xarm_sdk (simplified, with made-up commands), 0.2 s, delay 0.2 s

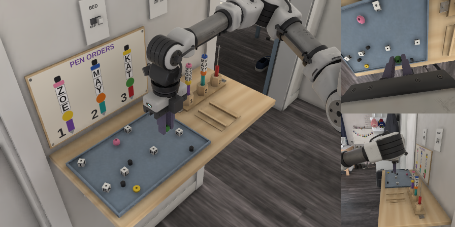R 609 235 91, 0 1 -100, -1 -100 -1, 18. Camera 170 684 670, 52 -56 -65, -73 -68 -1
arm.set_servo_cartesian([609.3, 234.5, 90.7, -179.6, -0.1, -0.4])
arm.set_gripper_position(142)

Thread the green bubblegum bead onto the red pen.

arm.set_servo_cartesian([636.8, 126.1, 130.5, -180.0, 0.3, 0.4])
arm.set_gripper_position(0)
